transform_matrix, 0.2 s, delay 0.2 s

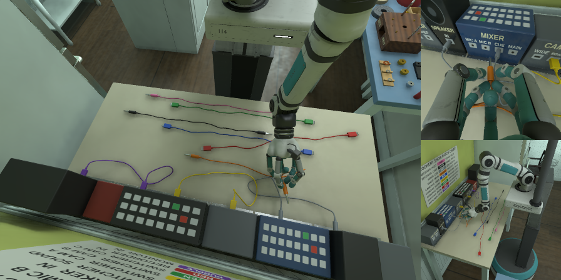R 531 227 86, 79 20 -57, -31 -68 -66, 22, tips 0 -28 146, 27 -9 147, 6 6 144, 12 -17 93, -8 -3 143. Base. Camera 707 60 735, -39 -15 -91, -22 97 -7
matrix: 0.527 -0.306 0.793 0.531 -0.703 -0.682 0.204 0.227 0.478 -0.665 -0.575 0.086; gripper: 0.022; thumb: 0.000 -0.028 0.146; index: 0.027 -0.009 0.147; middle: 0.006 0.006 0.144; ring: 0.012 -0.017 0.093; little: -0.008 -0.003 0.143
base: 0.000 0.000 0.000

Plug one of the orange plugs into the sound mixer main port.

matrix: 0.363 -0.451 0.815 0.549 -0.798 -0.603 0.022 0.190 0.481 -0.658 -0.579 0.076; gripper: 0.008; thumb: 0.000 -0.028 0.147; index: 0.027 -0.009 0.146; middle: -0.002 0.000 0.138; little: 0.001 0.001 0.137
